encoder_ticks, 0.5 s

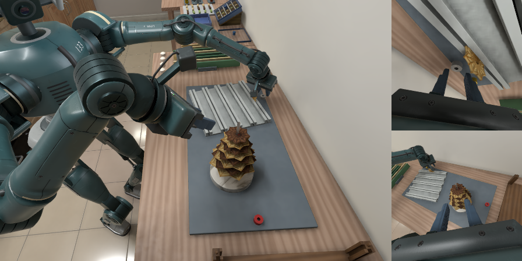R joints 85 28 -44 80 -94 88 -13, 581 -93 334, 36 62 -70, 87 -49 1, 34. L joints 94 28 -121 39 86 -70 -91, 657 437 46, 16 45 -88, -95 30 -2, 35. Torso joints 336. Base. Camera 701 -381 635, -29 62 -73, 92 39 -4
3019,2370,1551,2955,982,3046,1903,34,3116,2366,668,2494,3025,1246,1008,35,336,0,0,2048

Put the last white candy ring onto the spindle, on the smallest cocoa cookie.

3019,2370,1551,2954,983,3046,1903,34,3107,2363,670,2485,3023,1252,1005,35,336,0,0,2048
